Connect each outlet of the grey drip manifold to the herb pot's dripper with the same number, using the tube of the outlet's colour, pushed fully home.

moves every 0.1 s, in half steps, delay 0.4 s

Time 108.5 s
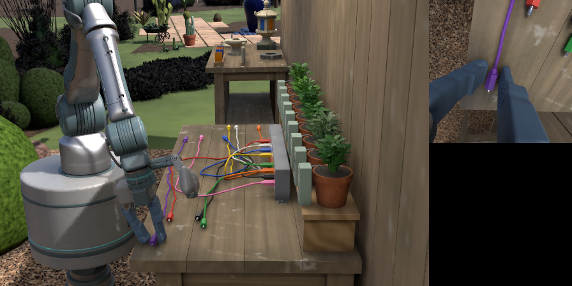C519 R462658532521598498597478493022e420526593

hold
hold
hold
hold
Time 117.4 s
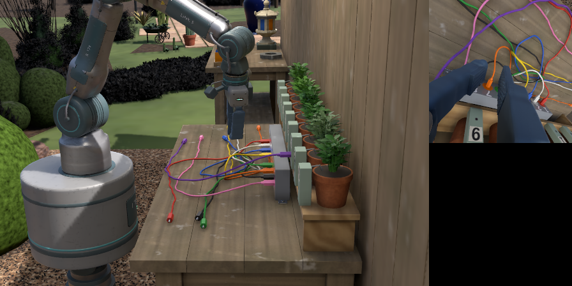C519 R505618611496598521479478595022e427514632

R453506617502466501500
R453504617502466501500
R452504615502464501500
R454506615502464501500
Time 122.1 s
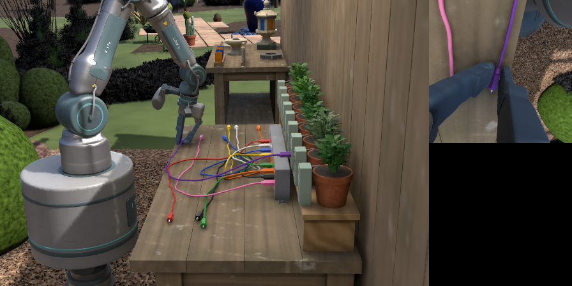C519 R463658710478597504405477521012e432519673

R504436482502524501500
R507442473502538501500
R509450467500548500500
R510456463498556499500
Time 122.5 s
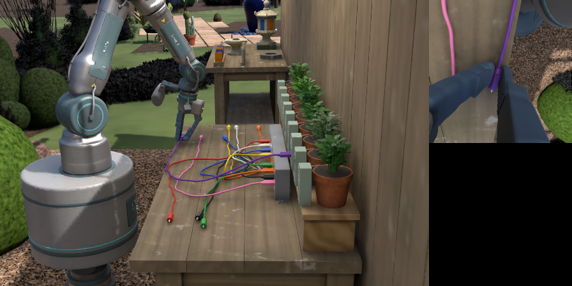C519 R463654710478597505405477522012e430518671

R511454461500560500500
R514454458500560500500
R517454455500560500500
R526458447498560499500
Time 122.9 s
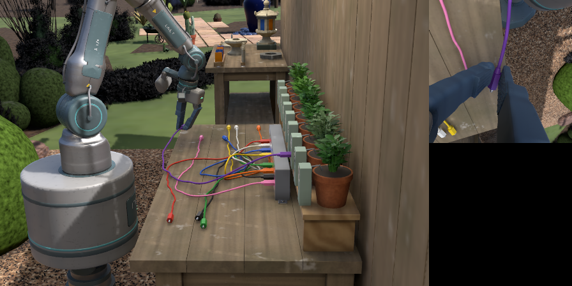C519 R465641703481597513420477555012e419512659

R537462438498560499500
R556472424500554500500
R573484412498546499500
R584494410498536499500
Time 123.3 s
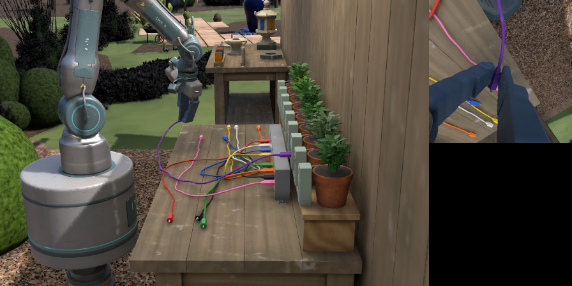C519 R469632695488597520448477582012e411509653

R586502410498528499500
R585506414498522499500
R580508417496520499500
R574516421497518497500
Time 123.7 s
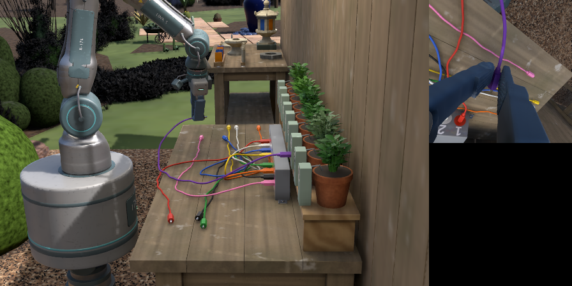C519 R485628676496597523486476596012e412509648

R569528424499514497500
R558546431499508497500
R548558438498504499500
R538558449
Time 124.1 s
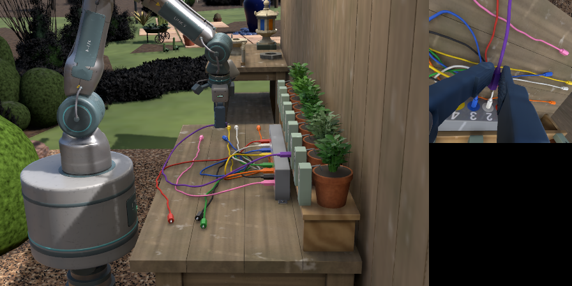C519 R501629660499597523500477597012e422511646

R529552457
R519542468
R514528477499500497500
R508514490
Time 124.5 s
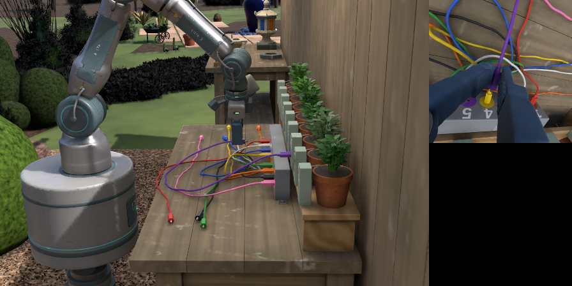C519 R514641645500597523506477597012e440518639

hold
hold
hold
hold
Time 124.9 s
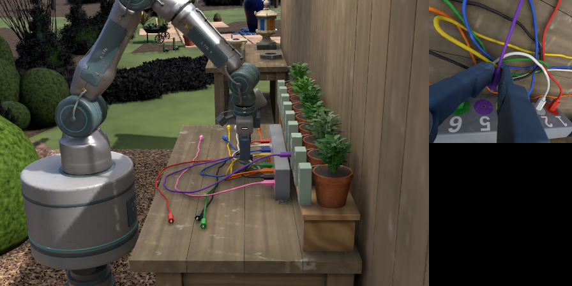C519 R518648640501597523506477597012e446522637

hold
R497498503
hold
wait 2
R513502498
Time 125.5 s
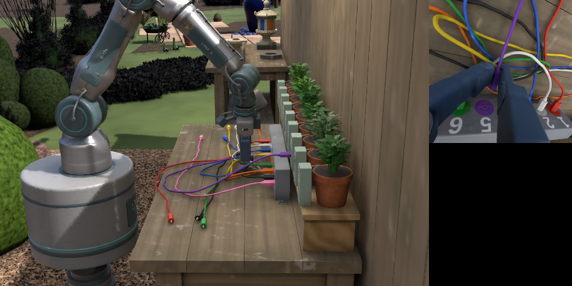C519 R518648640501597523506477597012e446522636

R528506497
R535508497
R535506497
R530504497
R526500498
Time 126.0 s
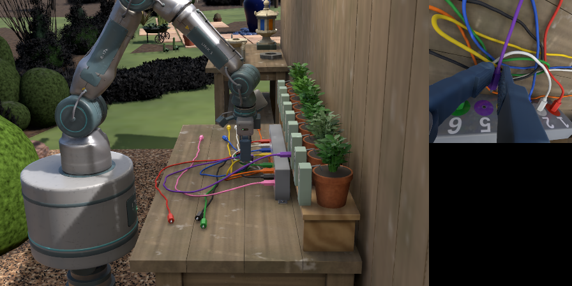C519 R519648640501597523506477597012e447523636

R520498498
R513498500
R513498500
R515498499
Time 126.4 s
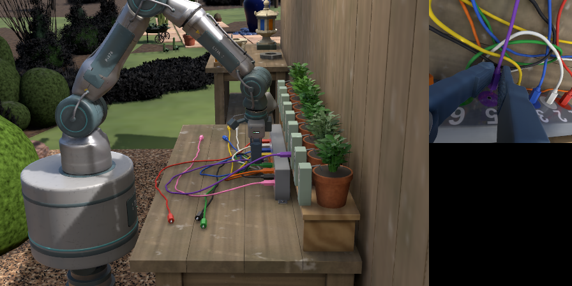C519 R526650639501597523506477597012e453526636

R520498498
R524500497499500497500
R530500497
R535500497
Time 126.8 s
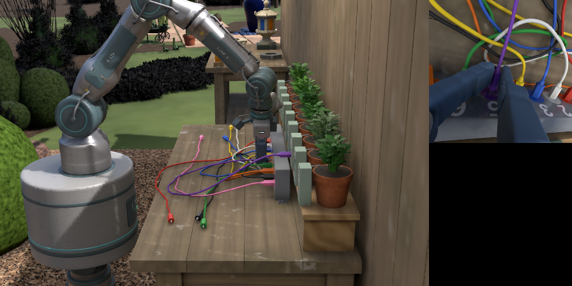C519 R530650639501597523506477597012e455528635

R535500497
R530500497
R515500499
R505500497
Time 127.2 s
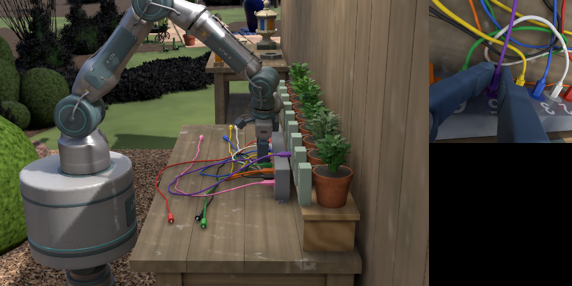C519 R530650639499597523506477597012e457530635

R499500497
R496500499
R496500501
hold
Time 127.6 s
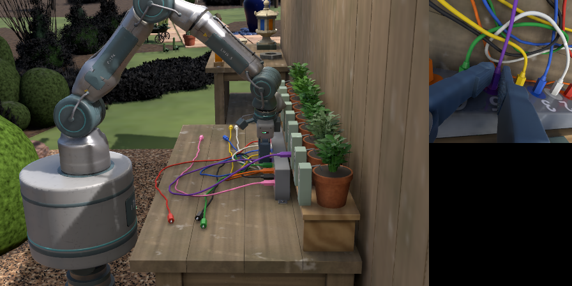C519 R531650639500597524506476597012e457530635

hold
R494498500
R492498499
hold
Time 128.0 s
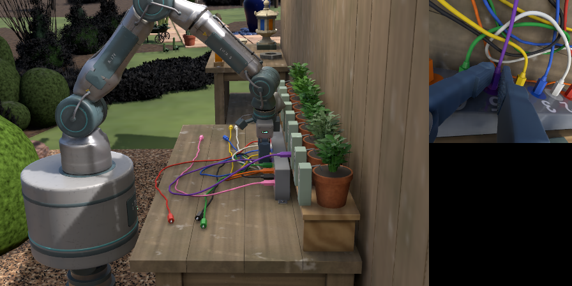C519 R531650639501597523506477597012e456529635

hold
R497496501
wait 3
R497498501
hold
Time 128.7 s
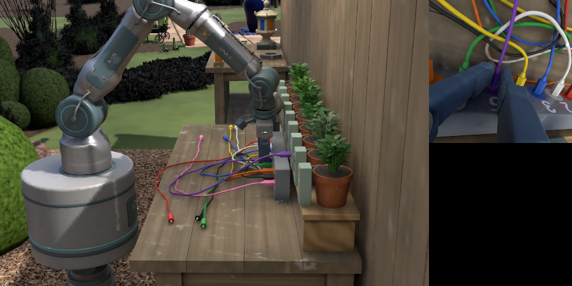C519 R531650639501597523506477597012e456529635

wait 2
R497498501500500500510
R494498500
R492498499
hold
R494498498
hold
R494492498
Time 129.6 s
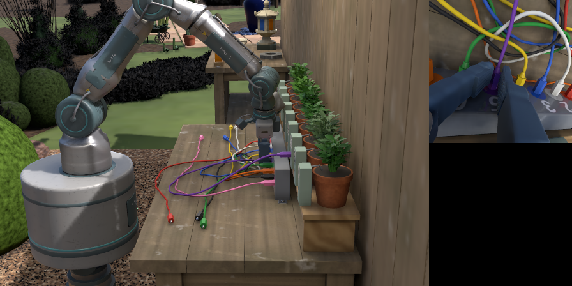C519 R531650639501597523506477597021e456528635

R487480500
R480464504
R470450513500496500500
R463440524500492500500
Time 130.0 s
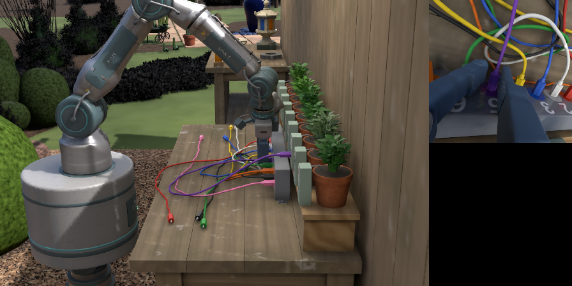C519 R531650639501597523506477597022e455528635

R456428538500488500500
R449422553500482500500
R444424568500474500500
R440434579499466502500
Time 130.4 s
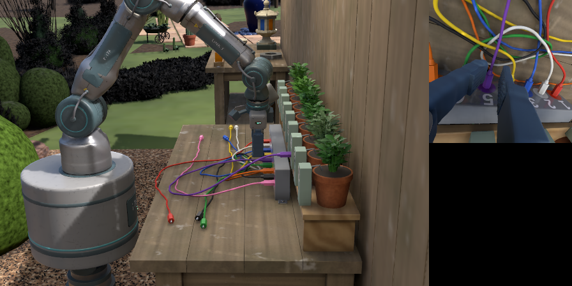C519 R525640641501597523503477597022e447522637

R435454590499456502500
R435472596501448503500
R437490602501442503500
R439500602502440501500
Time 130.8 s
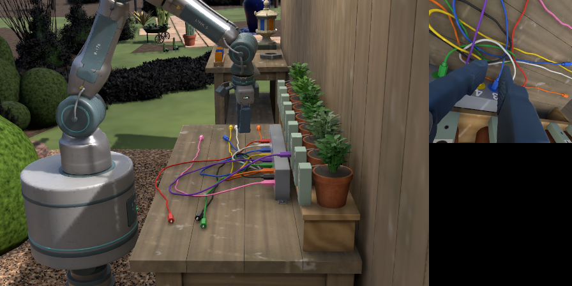C519 R515626653498597522488478597022e435516642

R439506602502438501500
R440508600501438503500
R442508601501440503500
R442510599502440501500
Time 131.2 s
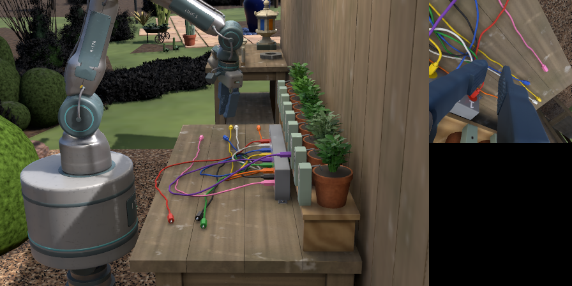C519 R501622673489598519452478585022e426513649

R447518598502442501500
R454528596501446503500
R466544590501454503500
R479558577502466501500
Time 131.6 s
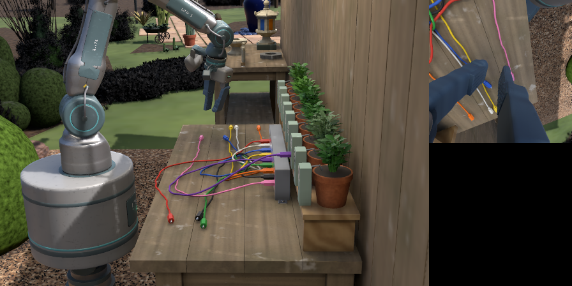C519 R487624698481598511416479551022e423513657

R489562560502476501500
R498556544504484501500
R501544530504492501500
R500530519503496499500
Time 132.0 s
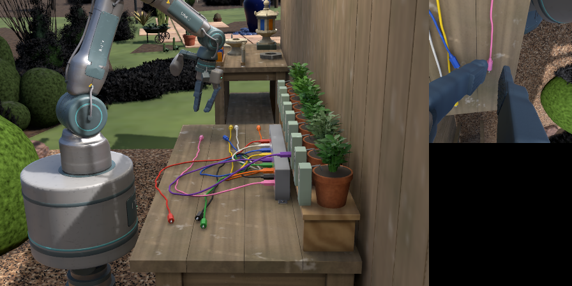C519 R479631715478598504405478522022e427515666

R499514510
hold
hold
R499498497500500500500
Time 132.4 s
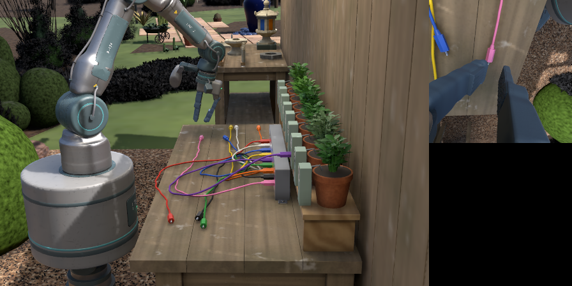C519 R479643724477597502403477511022e435521676

hold
R497502497
R496514488
R494528479
R494540473
R495542471
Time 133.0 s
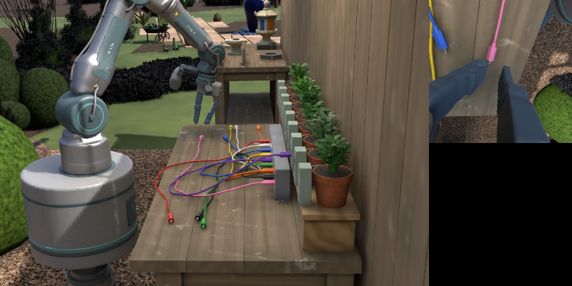C519 R479644725478597502403478511022e435521676

R497538478
R498532487
R497526495
R497518497
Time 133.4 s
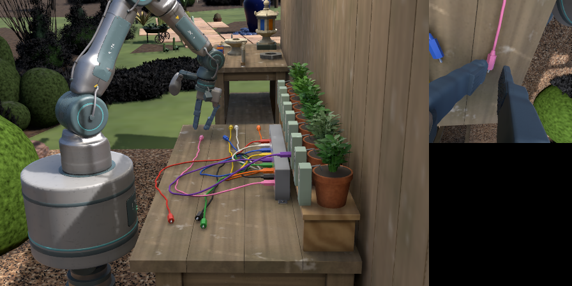C519 R478650721478597502403477511022e437522677

hold
R497502497
hold
R497502497499500502479
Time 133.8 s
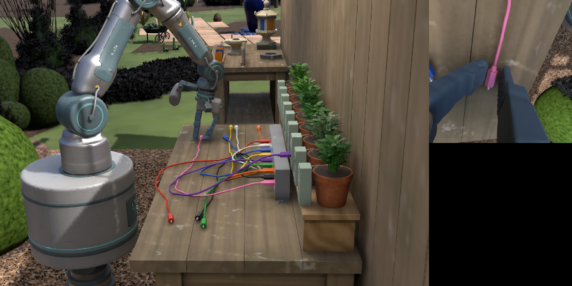C519 R478658718477597502403477511022e440524678

hold
hold
hold
hold
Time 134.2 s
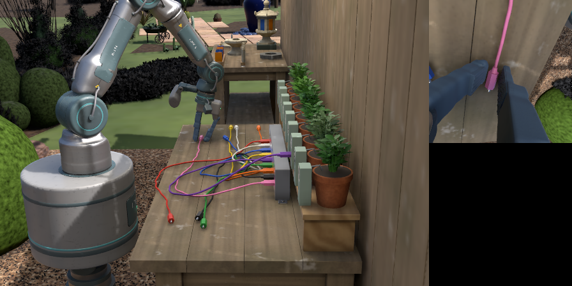C519 R478658718478598502403478511021e441525678

hold
R496484499
R497464497
R499444489501508498500
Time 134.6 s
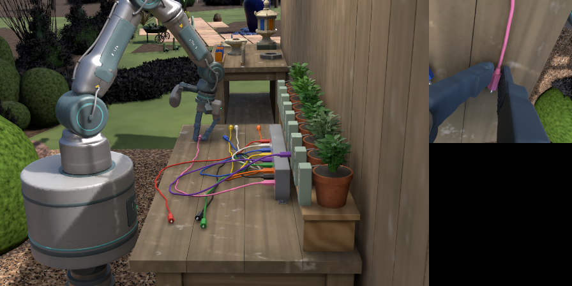C519 R478658718477597502403477511012e441525678

R502432480501518498500
R506430468500532500500
R510432457499546502500
R511434447499554502500
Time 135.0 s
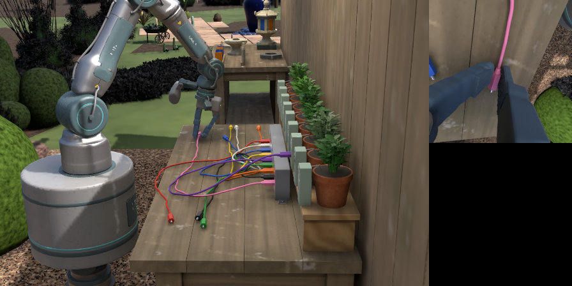C519 R478652717478597503403478513012e437522675

R512432443500558500500
R514430439500558500500
R516434432500558500500
R522442419500558500500
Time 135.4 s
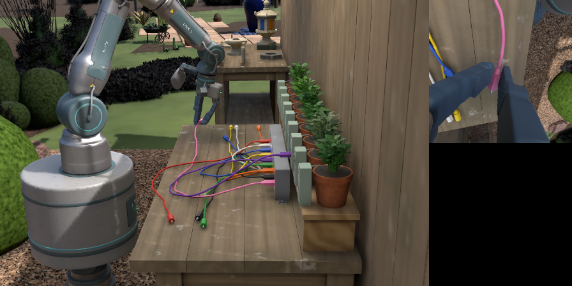C519 R480639710479597509410477538012e431517667

R529450406498556499500
R535464394498548499500
R539478388498540499500
R541490387498534499500
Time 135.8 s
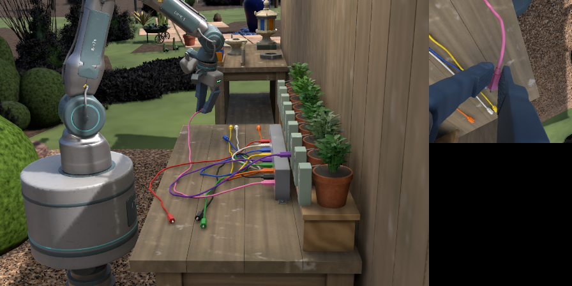C519 R484625697485597518436477573012e421512656

R541496387498530499500
R542498385496528499500
R542498385496528499500
R543498388498528499500
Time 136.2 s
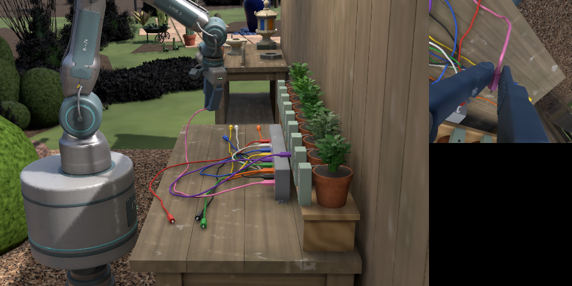C519 R494618671492597523468476592012e415510647

R542498390498526499500
R542502396496522501500
R544506405496520501500
R551512416498514499500
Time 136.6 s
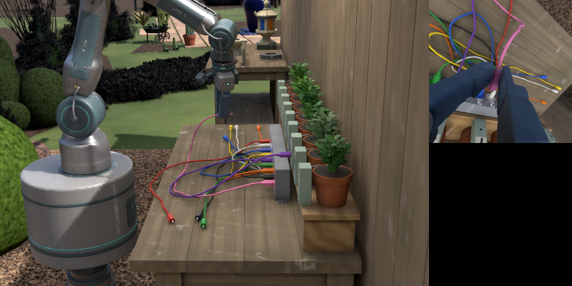C519 R503618647497597524489476596012e421511642

R556516424499508497500
R556518438498504499500
R549518453498502499500
R536516466
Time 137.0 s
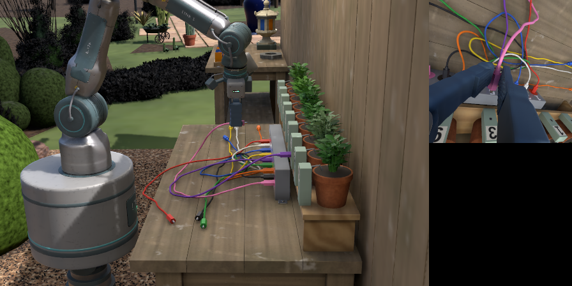C519 R512619628500597523503477597012e428514637

R525510476
R512504489
hold
R499498502
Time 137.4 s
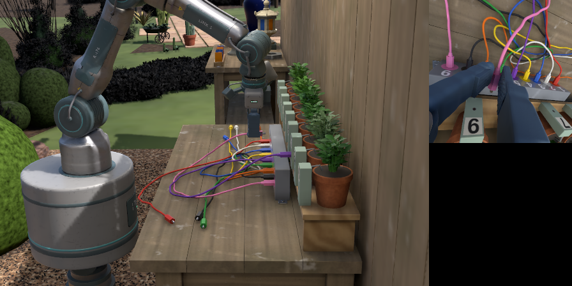C519 R524623615501597523506477597012e440520629

hold
hold
R513502498
R527508494
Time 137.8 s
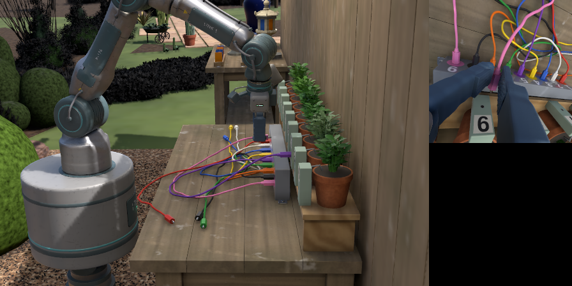C519 R526624613501597523506477597012e443522627

R533510494
R531508495
R528502497
R526500498
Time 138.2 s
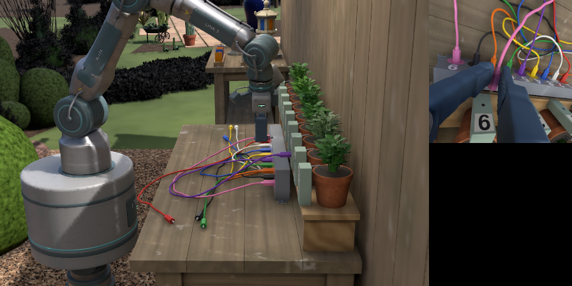C519 R529625612501597523506477597012e446524627

R519498500
R513498500
R510496501
R515498501
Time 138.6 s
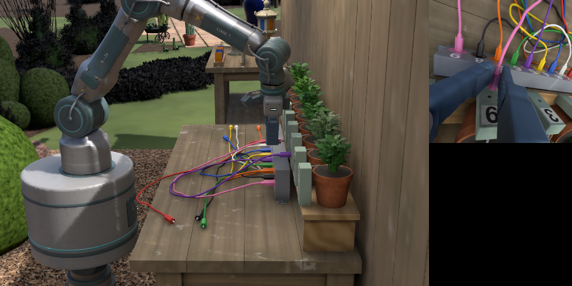C519 R536627611501597523506477597012e451527625

R519498500
R523498499
R528498499
R532498498
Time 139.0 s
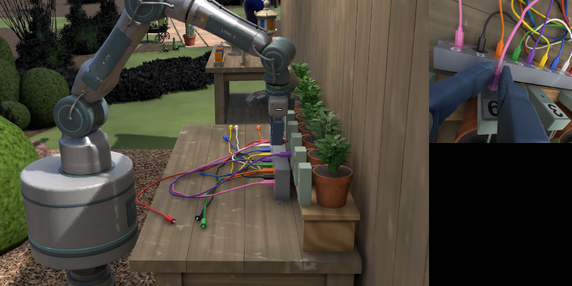C519 R538627611500597523506477597012e453529625

hold
R523498499
R515498499
R504498499
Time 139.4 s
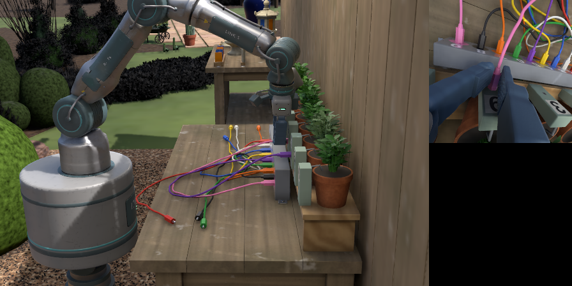C519 R540627611499597523506477597012e456531624

R500498500
R496498501
hold
hold
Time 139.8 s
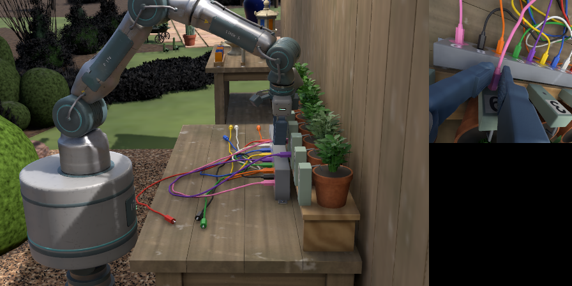C519 R540627611499597523506477597012e456531624

hold
R493498502
hold
hold
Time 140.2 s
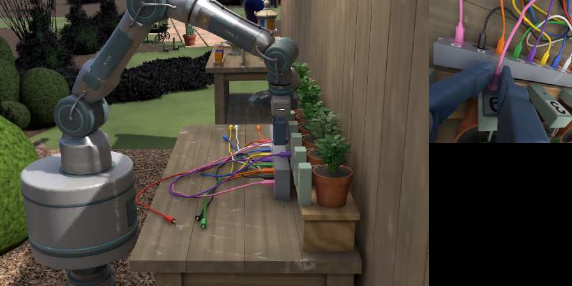C519 R540627611501597523506477597012e455530625

hold
hold
R497496501
R497496501500500500500
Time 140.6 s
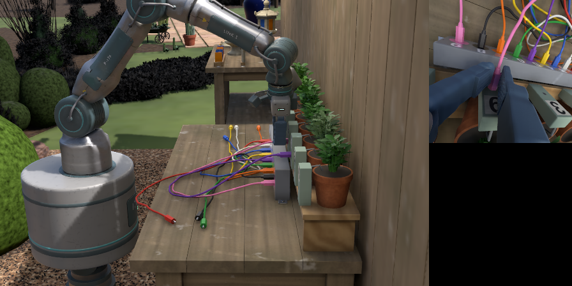C519 R540627611501597523505477597012e454529625

hold
hold
R497498501
hold
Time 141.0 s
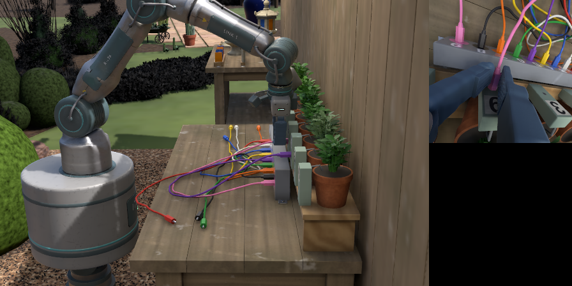C519 R540627611501597523505477597012e454529625

hold
hold
R497498501500500500510
R496496501
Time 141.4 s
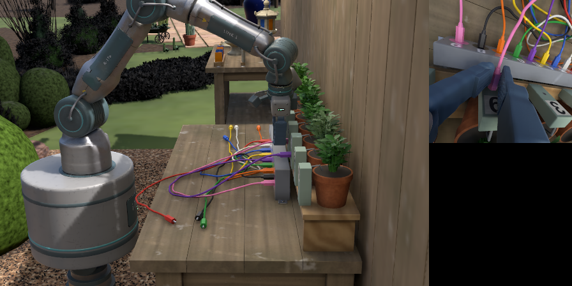C519 R540627611501597523505477597012e454529625

R493496502
R492498499
hold
R496496499
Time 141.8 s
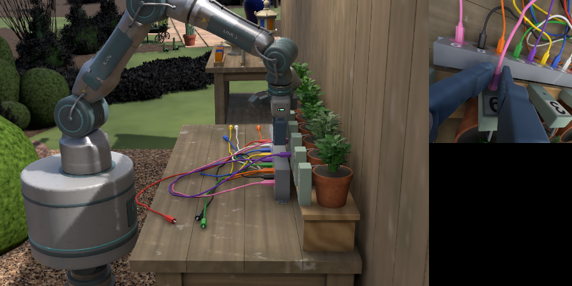C519 R540627611501597523505477597014e454529625

hold
R490486499
R479472499
R461464496500502500500
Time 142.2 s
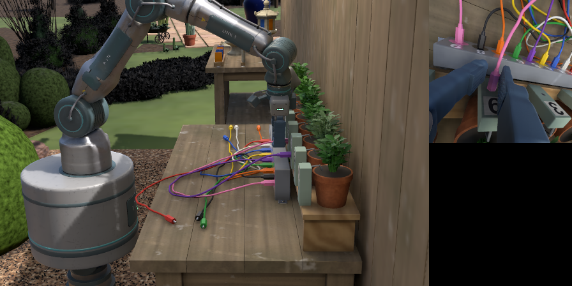C519 R539627611501597523505477597022e454529625

R442464490500506500500
R421472476500508500500
R402482464499512502500
R392492452499518502500
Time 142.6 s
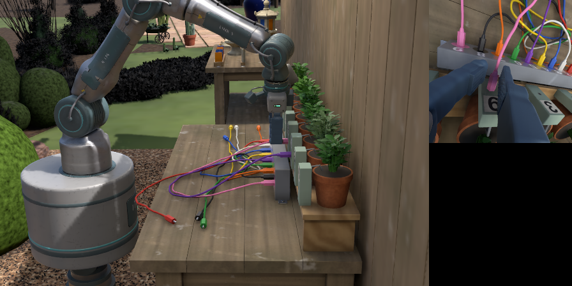C519 R535622610502597523506477597022e449526625

R390498443499524502500
R394504432500530500500
R398510425499538502500
R402512420499542502500
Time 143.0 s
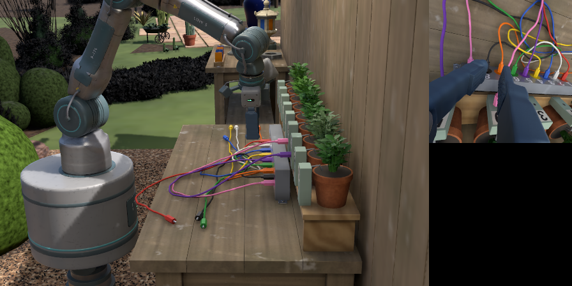C519 R519619604503597523513477596022e438520626

R405514418497544501500
R407516417497544501500
R412520416499542502500
R423536420499538502500
